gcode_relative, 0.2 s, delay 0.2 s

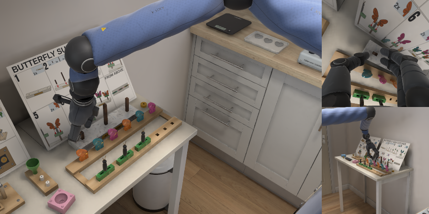R 816 258 82, 36 -1 -93, 68 -69 26, 28, tips 0 -27 176, 15 22 177, -15 25 178. Base. Camera 10 489 844, 65 -43 -63, -52 -85 6

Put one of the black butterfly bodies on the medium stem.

G91 G1 X-19.7 Y-32.0 Z13.1 A4.6 B4.0 C-16.7 S30.5
